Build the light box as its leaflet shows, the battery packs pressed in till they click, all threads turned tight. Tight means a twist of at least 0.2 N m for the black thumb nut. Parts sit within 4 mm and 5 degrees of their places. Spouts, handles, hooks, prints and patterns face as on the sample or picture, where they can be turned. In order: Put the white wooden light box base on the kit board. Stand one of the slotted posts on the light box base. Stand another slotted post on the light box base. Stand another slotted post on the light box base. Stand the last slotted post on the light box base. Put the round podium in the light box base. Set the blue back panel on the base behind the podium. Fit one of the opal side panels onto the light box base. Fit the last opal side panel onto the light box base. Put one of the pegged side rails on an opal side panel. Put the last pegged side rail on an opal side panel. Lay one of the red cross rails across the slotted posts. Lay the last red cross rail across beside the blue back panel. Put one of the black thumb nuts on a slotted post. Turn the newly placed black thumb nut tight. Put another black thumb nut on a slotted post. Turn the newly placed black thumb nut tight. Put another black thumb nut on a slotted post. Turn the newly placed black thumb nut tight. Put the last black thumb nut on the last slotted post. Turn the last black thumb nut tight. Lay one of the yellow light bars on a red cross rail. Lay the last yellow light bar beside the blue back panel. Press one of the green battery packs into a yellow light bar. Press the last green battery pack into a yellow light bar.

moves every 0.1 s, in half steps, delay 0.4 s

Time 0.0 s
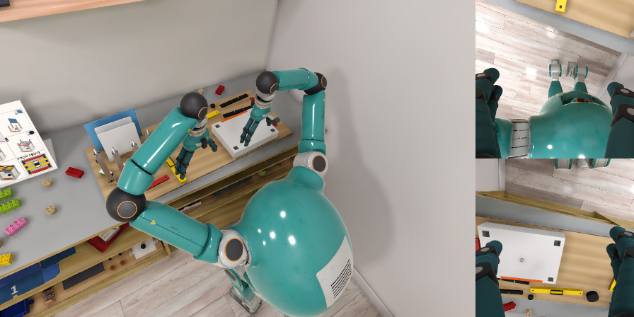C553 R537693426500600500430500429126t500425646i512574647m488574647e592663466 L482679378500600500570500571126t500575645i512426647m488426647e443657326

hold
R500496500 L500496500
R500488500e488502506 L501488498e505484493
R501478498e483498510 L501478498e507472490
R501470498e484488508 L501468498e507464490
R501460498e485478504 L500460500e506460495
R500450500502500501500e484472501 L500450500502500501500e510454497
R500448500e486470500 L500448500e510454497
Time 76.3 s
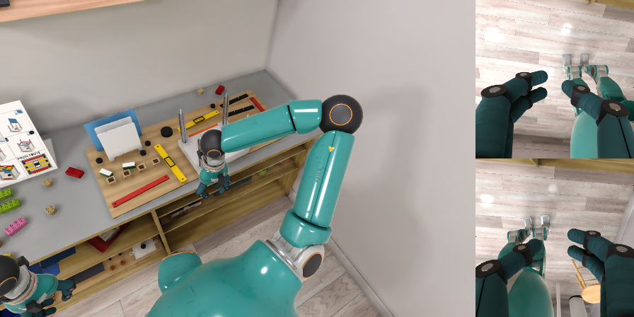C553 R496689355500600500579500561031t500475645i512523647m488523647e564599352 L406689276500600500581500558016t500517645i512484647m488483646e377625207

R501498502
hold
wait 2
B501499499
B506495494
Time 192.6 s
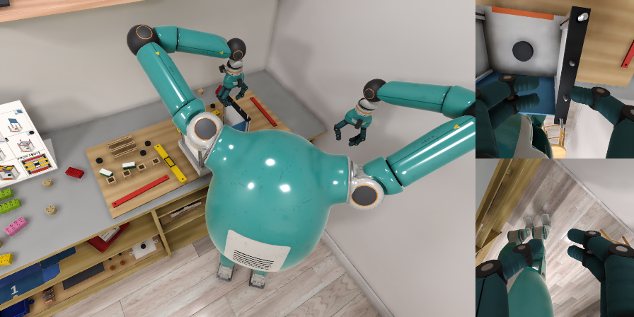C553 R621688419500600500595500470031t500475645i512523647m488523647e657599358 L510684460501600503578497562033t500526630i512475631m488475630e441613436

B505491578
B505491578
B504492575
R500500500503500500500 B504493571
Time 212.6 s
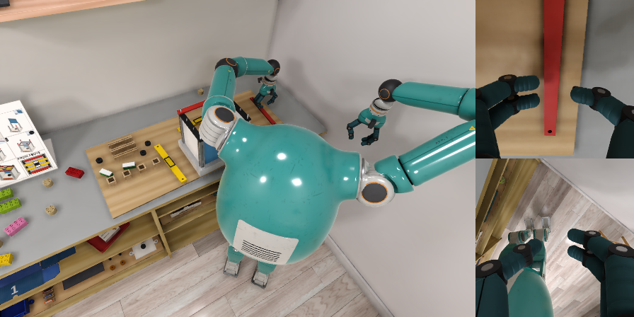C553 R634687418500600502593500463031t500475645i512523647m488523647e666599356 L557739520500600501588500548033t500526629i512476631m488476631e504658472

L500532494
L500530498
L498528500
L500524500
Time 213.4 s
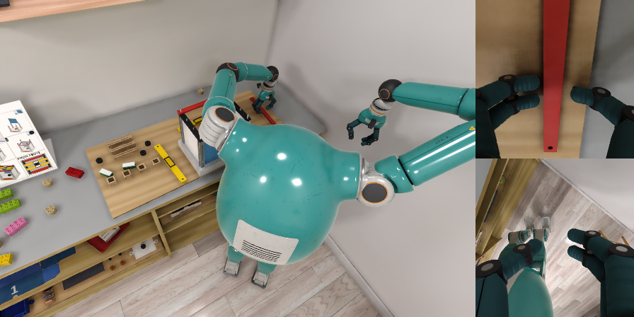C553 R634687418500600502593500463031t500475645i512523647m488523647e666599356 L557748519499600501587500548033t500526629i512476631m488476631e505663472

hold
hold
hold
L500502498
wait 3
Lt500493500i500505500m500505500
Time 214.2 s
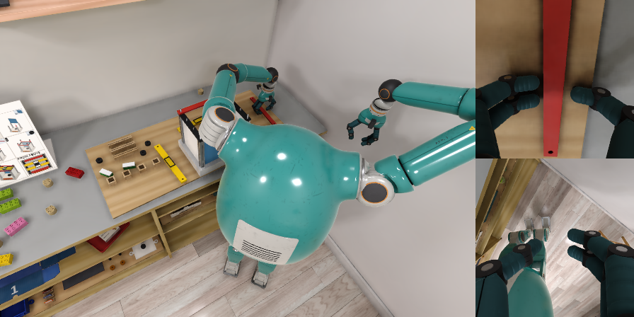C553 R634687418500600502593500463031t500475645i512523647m488523647e666599356 L557749518500600501587500548033t500526629i512476631m488476631e505664472

hold
Li500505500m500505500
Li500505500m500505500
Li500505500m500505500
Lt500498500i500505500m500505500
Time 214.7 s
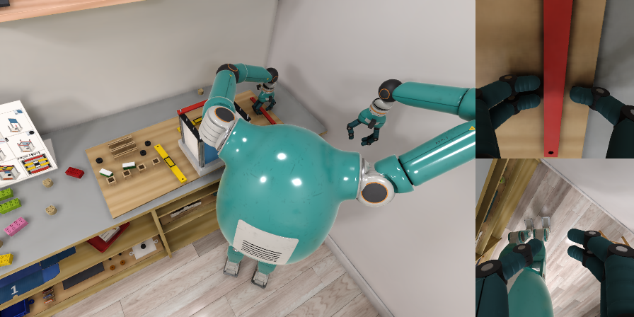C553 R634687418500600502593500463031t500475645i512523647m488523647e666599356 L557749518500600501587500548028t500523630i512478631m488478630e505664472

Lt500499499i500503499m500502499
Lt500490493i500508495m500508495
L500502500t500483488i500514491m500514491
L500502500t500481487i500515491m500515491
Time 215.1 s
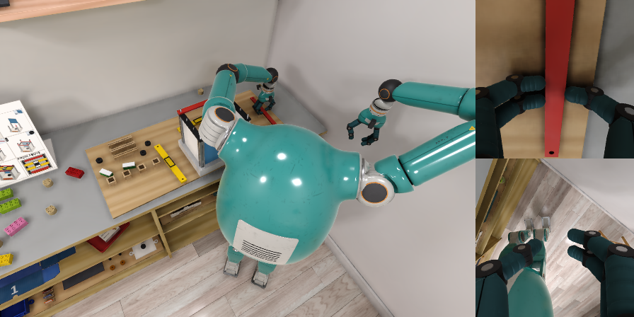C553 R634687418500600502593500463031t500475645i512523647m488523647e666599356 L557749518500600501587500548020t500520630i512483631m488483631e505664472

L500502500t500480488i500517491m500517491
L500504500
hold
hold
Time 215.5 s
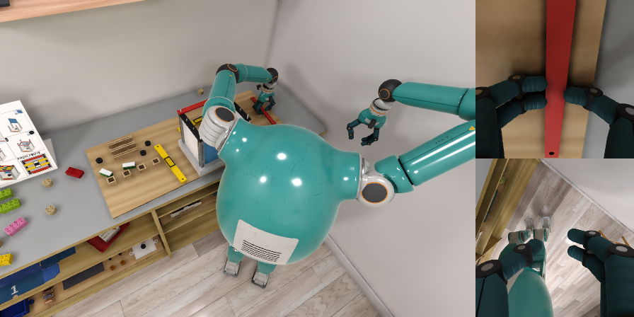C553 R634687418500600502593500463031t500475645i512523647m488523647e666599356 L557749518500600501587500548016t500518628i512484630m488484629e505664472

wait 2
R500494500502500500500 L500494500
L500484500
L500464500
L500444500
L500418500
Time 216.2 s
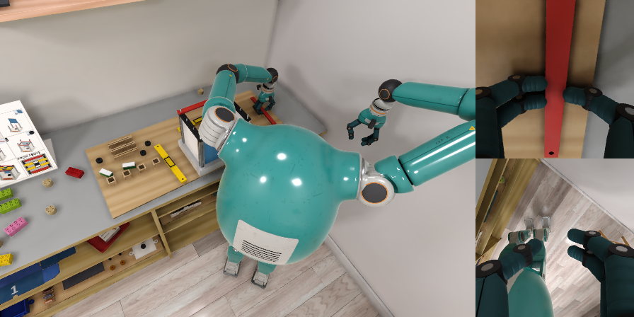C553 R634687418500600502593500463031t500475645i512523647m488523647e666599356 L557749518500600501587500548016t500517628i512484630m488484630e505664472

L500400500
L500386500
L500382498
L500380498
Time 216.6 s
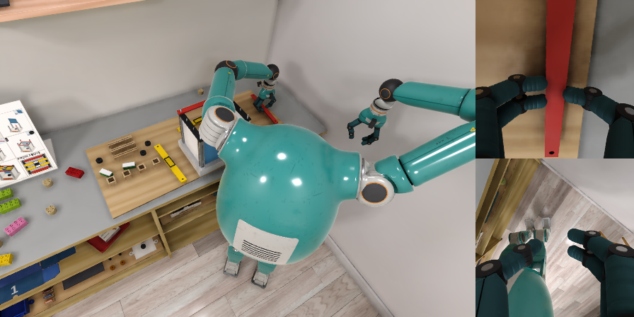C553 R634686418501600503593500463031t500475645i512523647m488523647e667599355 L557742518500600501588500548016t500517629i512484630m488484630e503659472

L500380500
L500384500
L500394500
L500412500
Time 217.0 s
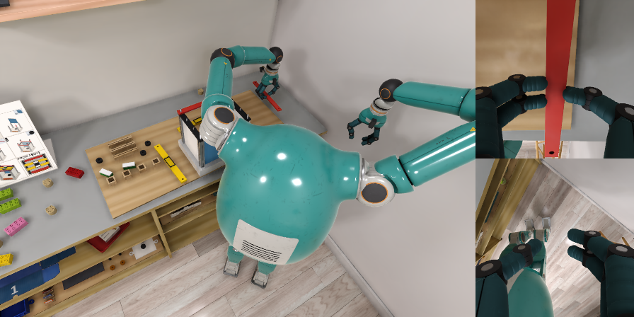C553 R634686418500600502593500463031t500475645i512523647m488523647e667599355 L557719518500600501587500548016t500517629i512484630m488484630e499646473

L500428500
L500448500
L500468500
L500486500
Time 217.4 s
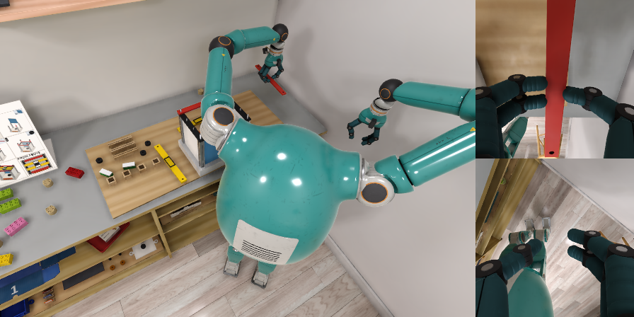C553 R634686418500600502593500463031t500475645i512523647m488523647e666599355 L557694518500600501588500548016t500517629i512484630m488484630e499635471

hold
L500500500
hold
hold
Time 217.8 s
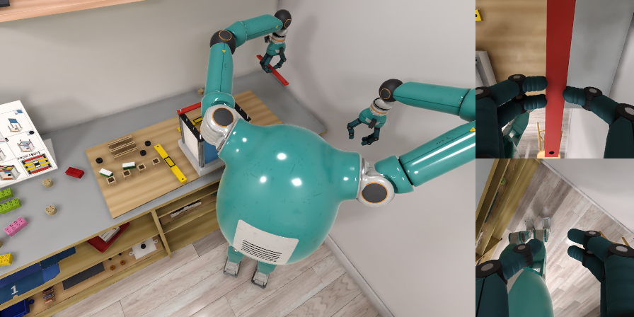C553 R634686418500600502593500463031t500475645i512523647m488523647e666599355 L557683517500600501588500548016t500517629i512484630m488484630e500629470

hold
L502500502
L502502504
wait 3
B499500500
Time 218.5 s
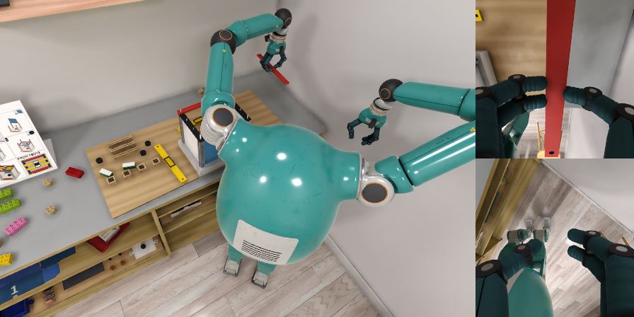C553 R634686418501600503593500463031t500475645i512523647m488523647e666599355 L557682518500600501588500548016t500517629i512484630m488484630e500629470

B493503500
B482509500
B469515500
B458520500
B450523500
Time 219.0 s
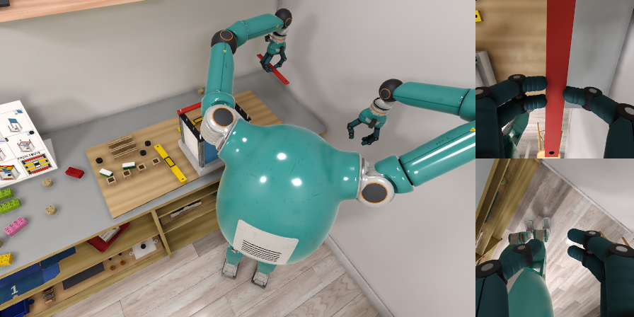C553 R634686418500600502593500463031t500475645i512523647m488523647e666599355 L557682518500600501588500548016t500517629i512484630m488484630e500630470

L498498496502500500500 B445526499
B444526499
B448525500
B454521500
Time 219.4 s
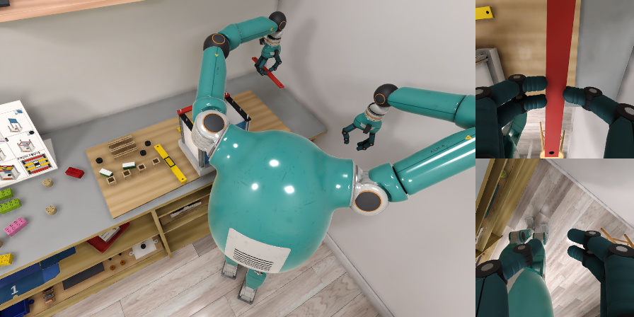C553 R626686409500600502593501463031t500475645i512523647m488523647e657599346 L549683509500600500588500548016t500517629i512484630m488484630e491629460

B463517500
B475512500
B488506500
hold
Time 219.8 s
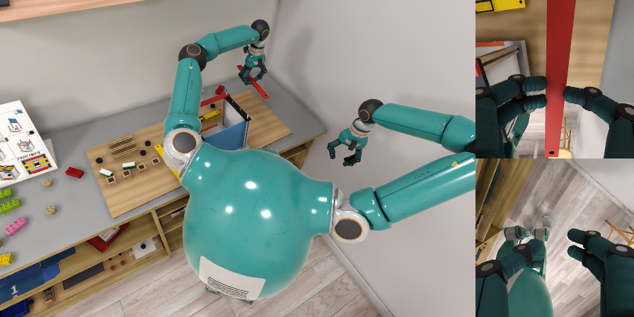C553 R607686390501600503593500462031t500475645i512523647m488523647e639599327 L530682490500600501588500548016t500517629i512484630m488484630e473629442

hold
hold
hold
hold
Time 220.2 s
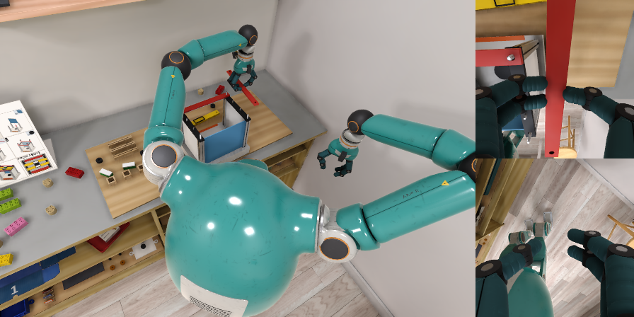C553 R598686380501600503593500462031t500475645i512523647m488523647e630599318 L521682480500600502588499548016t500517629i512484630m488484630e464629432

hold
hold
hold
hold
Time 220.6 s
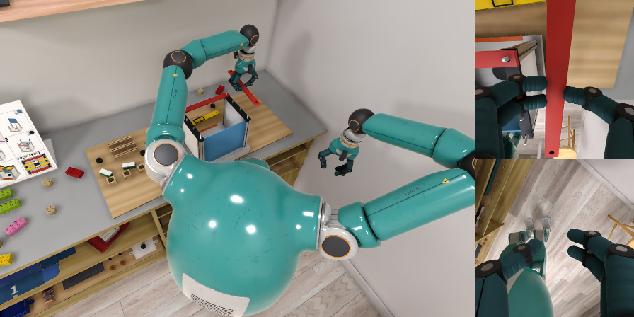C553 R599686381500600502593500462031t500475645i512523647m488523647e631599318 L522682481500600501588500548016t500517629i512484630m488484630e465629433

hold
E512500
E539500
E572500
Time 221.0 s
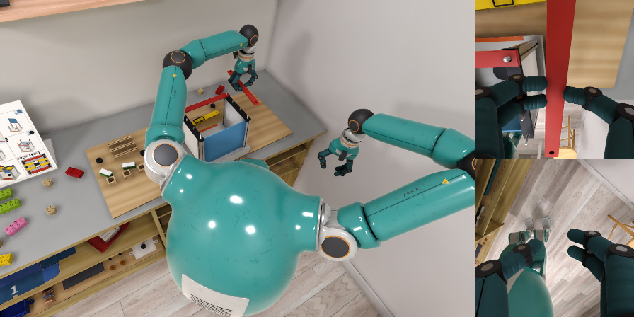C553 R599686381500600502593500462031t500475645i512523647m488523647e631599318 L522683481500600501588500548016t500517629i512484630m488484630e464629433

L500500500 E596500
E600500
E583500
E551500
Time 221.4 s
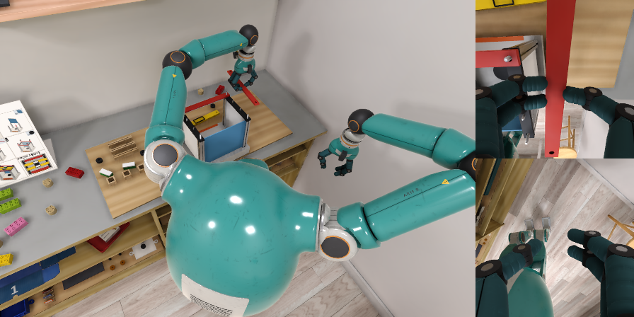C553 R598686381501600503593500462031t500475645i512523647m488523647e630599318 L522682481500600501588500548016t500517629i512484630m488484630e464629433

hold
hold
hold
hold
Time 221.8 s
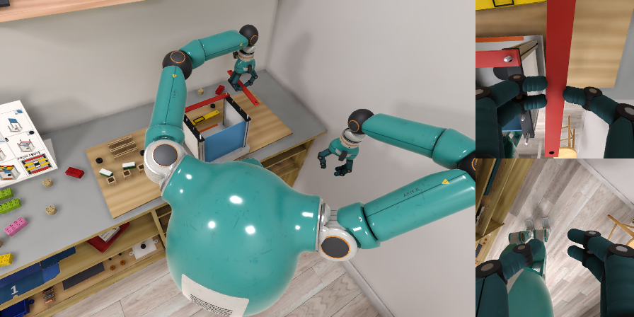C553 R598686381501600502593500462031t500475645i512523647m488523647e630599318 L522682481500600501588500548016t500517629i512484630m488484630e464629433

hold
hold
L494476481500510500500
L488460462500522500500
L480456441502538501500
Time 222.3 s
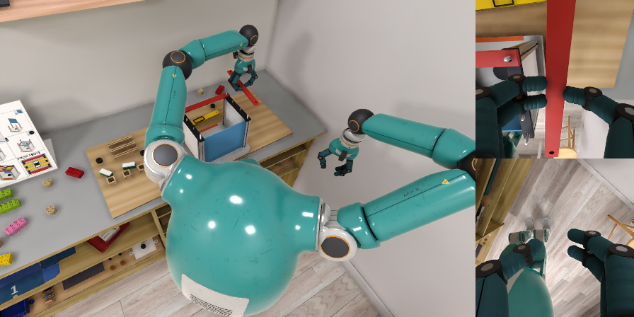C553 R598686381500600502593500462031t500475645i512523647m488523647e630599318 L522683481500600501588500548016t500517629i512484630m488484630e464629433

L475468425500554500500
L472476419500564500500
L471484416497568501500
L472490414497568501500
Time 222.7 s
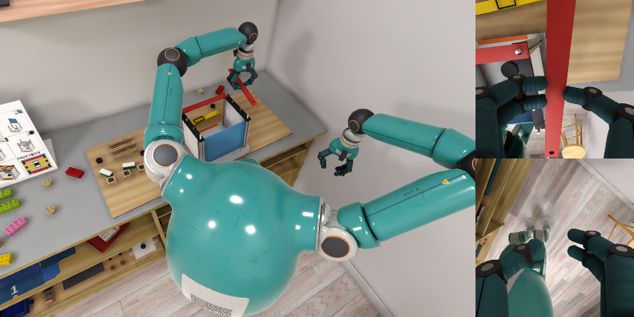C553 R599686381500600502593500462031t500475645i512523647m488523647e630599318 L520678477500600502591500541016t500517629i512484630m488484630e461627432

L473496415497568501500
L473504419499568502500
L472510421499566502500e458498486
L474516427497564501500e461500485
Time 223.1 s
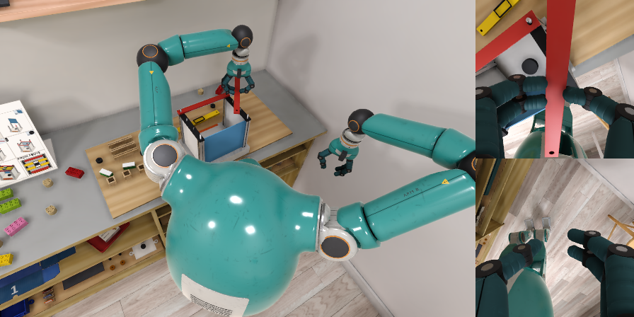C553 R598686381500600502593501462031t500475645i512523647m488523647e630599318 L514673458500600502600500492016t500517629i512484630m488484630e447623429

L478522433497562501500
L482528446500554500500
L486536462499542502500
L493532479497528501500
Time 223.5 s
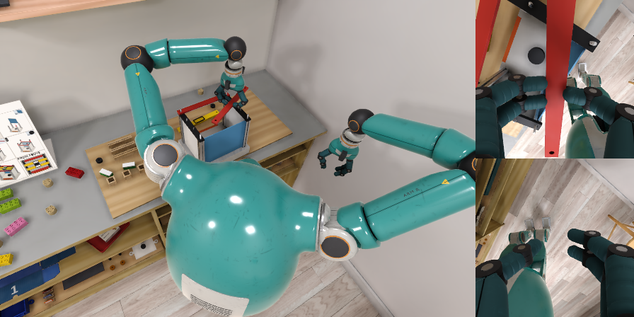C553 R598686381500600502593501462031t500475645i512523647m488523647e631599318 L508674441500600503584501445016t500517629i512484630m488484630e436623426

L496526489498514499500
L499516497
L500506500500500500500
L500500500
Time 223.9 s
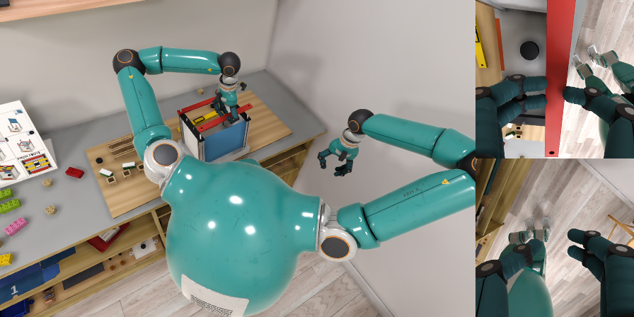C553 R598686381500600502593500462031t500475645i512523647m488523647e630599318 L505681431500600502558502419016t500517629i512484630m488484630e431625424

hold
hold
hold
L500496500
L500494500
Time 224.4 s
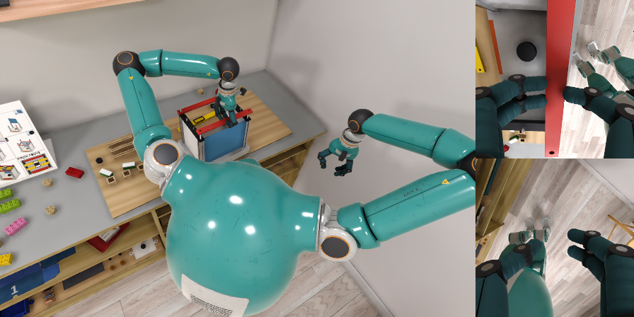C553 R598686381500600503593500462031t500475645i512523647m488523647e630599318 L504684430500600502555501417016t500517629i512484630m488484630e430627424

hold
hold
hold
L501502503
L501506503498500499500
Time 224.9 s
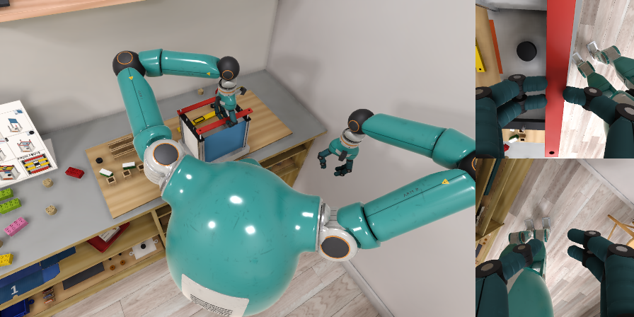C553 R598686381500600502593500462031t500475645i512523647m488523647e630599318 L504683430500600502555501417016t500517629i512484630m488484630e430627424

L501510503496500498500
L498512504495500497500
L498512504
L498510504496498498500
L501510503
L499510502499500497500
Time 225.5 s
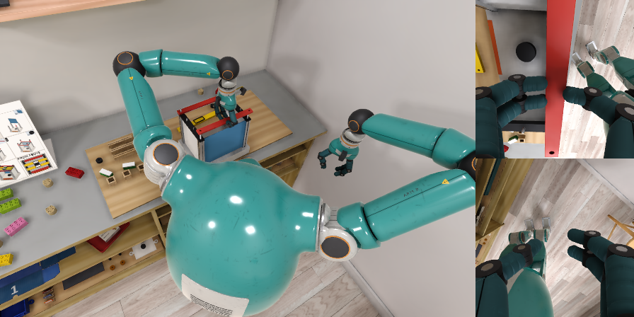C553 R598686381500600502593500462031t500475645i512523647m488523647e630599318 L505684431501600501555500417016t500517629i512484630m488484630e430628424

L500510500
L500510500
L501512498
L501512498
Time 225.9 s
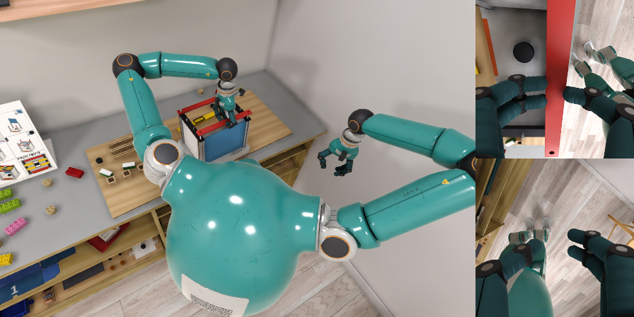C553 R598686381501600502593500462031t500475645i512523647m488523647e630599318 L504687431502600498556497417016t500517629i512484630m488484630e429629425

L500510500
L498510499
L498510499
L500510500
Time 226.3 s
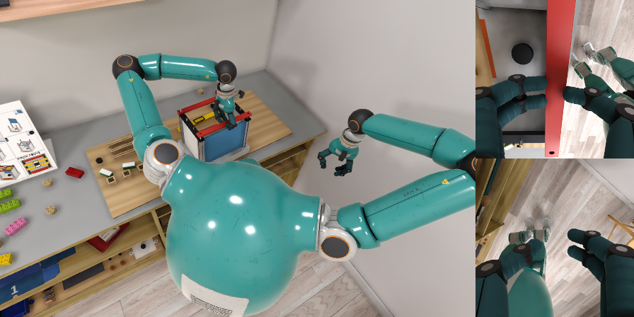C553 R598686381500600502593500462031t500475645i512523647m488523647e630599318 L504689431503600498556497417016t500517629i512484630m488484630e428631425

L500510500
L500508500
hold
hold
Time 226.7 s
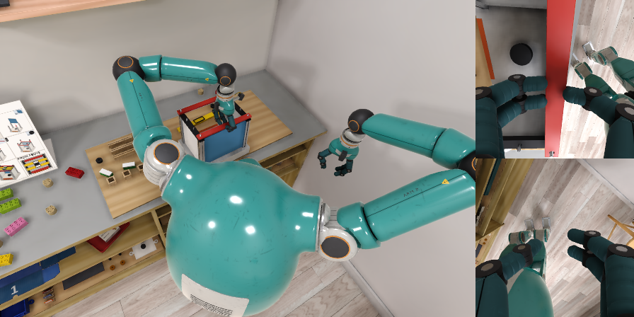C553 R598686381500600502593500462031t500475645i512523647m488523647e630599318 L504691431503600498556497417016t500517629i512484630m488484630e428632425

Lt500488493i500511494m500511495
L500500500t500498499i500502499m500502499
Lt500501500i500499500m500499500
L500498500t500503500i500497500m500497500
Lt500503500i500496500m500496500
Lt500504500i500496500m500496500
hold
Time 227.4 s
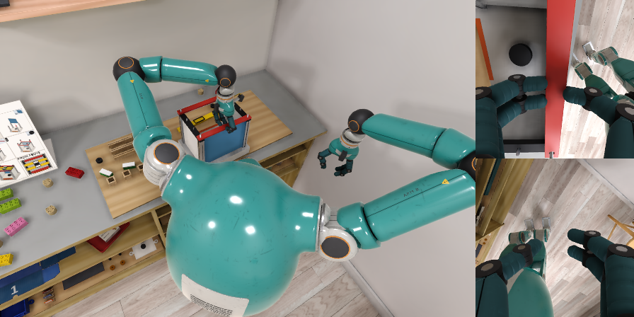C553 R598686381500600502593500462031t500475645i512523647m488523647e630599318 L504693431503600498556497417016t500518629i512484630m488484630e428632425

Li500498500
L499498502
L499486502m500499500
L500472500e500480496
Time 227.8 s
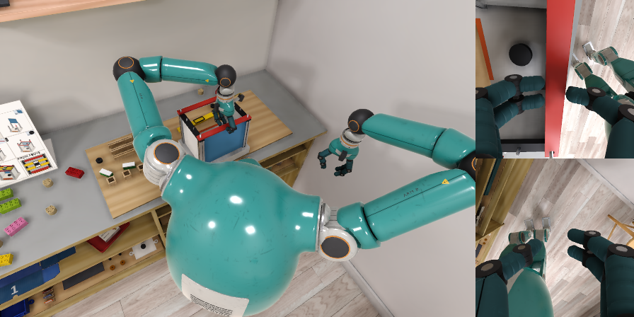C553 R598686381501600502593500462031t500475645i512523647m488523647e630599318 L504693431503600498556497417024t500521629i512481630m488481630e428632425

L500462500
L500460500t500499500
L500464500
L500476500
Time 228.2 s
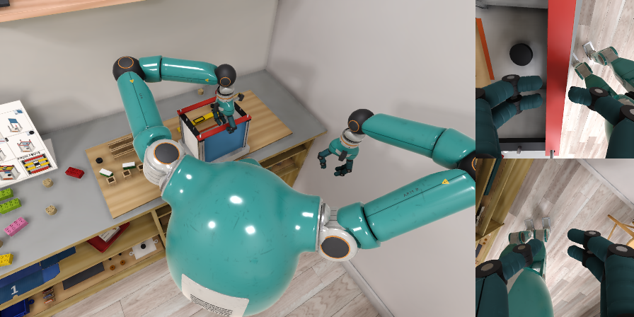C553 R598686381500600502593500462031t500475645i512523647m488523647e630599318 L504692431503600498556497417027t500523629i512479631m488479630e428632425

L500488500
hold
hold
hold
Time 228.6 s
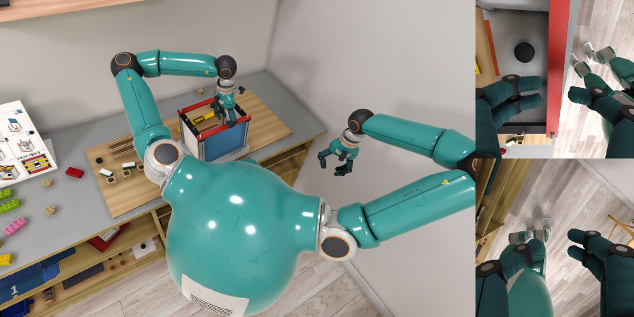C553 R598686381501600503593500462031t500475645i512523647m488523647e631599318 L504684431503600498556497417027t500523629i512479631m488478630e428628424

Lt500502502i500498502m500498502
Lt500512511i500487511m500487511
Lt500529517i500468517m500468517
Lt500545514i500459514m500460514
Lt500538506i500464506m500464506
Lt500526500
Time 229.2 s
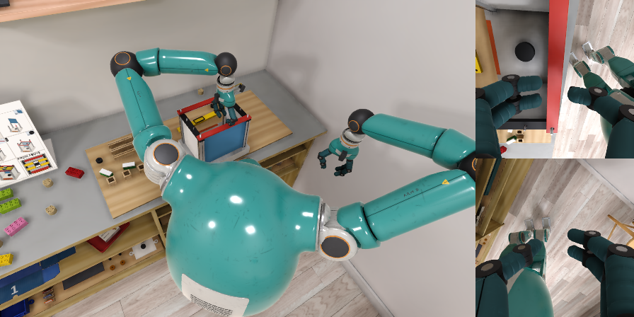C553 R598686381501600502593500462031t500475645i512523647m488523647e631599318 L504682431503600498556497417028t500523629i512478631m488478631e428627424

Li500487498m500487498
Li500493499m500493499
hold
B496498500
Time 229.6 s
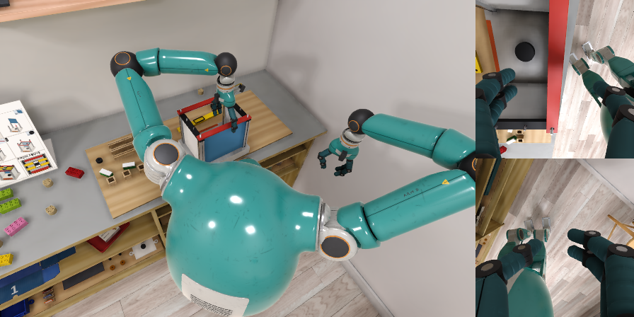C553 R598686381501600502593500462031t500475645i512523647m488523647e631599318 L504682431503600498556497417107t500564647i512439648m488439648e428627424

B485493500
B471487499
B459482498
B454479498
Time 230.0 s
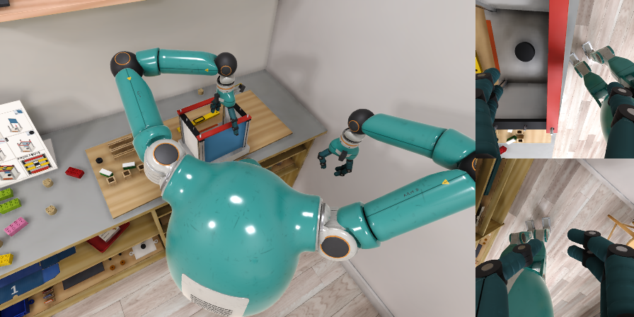C553 R598686381501600502593500462031t500475645i512523647m488523647e631599318 L504682431503600498556497417126t500575646i512426647m488426646e428627424

B457481499
B468486499
B484493500
hold
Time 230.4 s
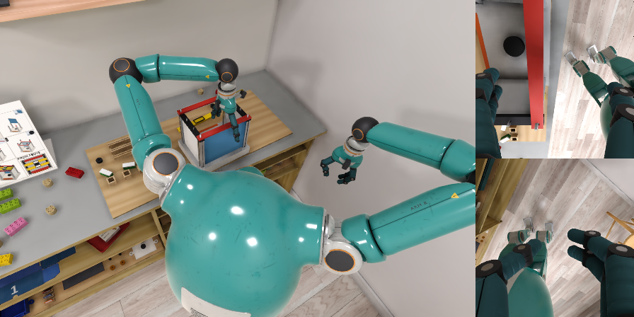C553 R599686373501600502593500462031t500475645i512523647m488523647e632599306 L505683423503600497556496417126t500575646i512426647m488426647e429627412

hold
hold
hold
hold
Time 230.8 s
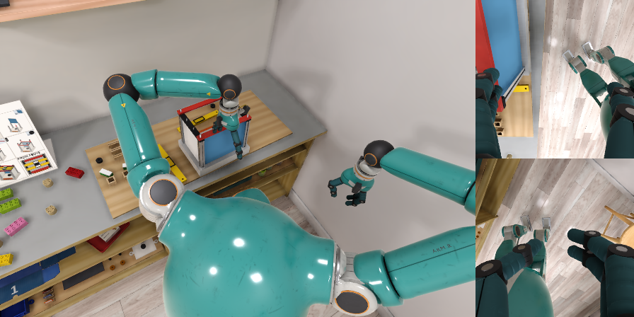C553 R601686352500600503592501462031t500475645i512523647m488523647e633599290 L507682403503600498555497417126t500575646i512426647m488426647e431627397

L501500498
hold
hold
hold
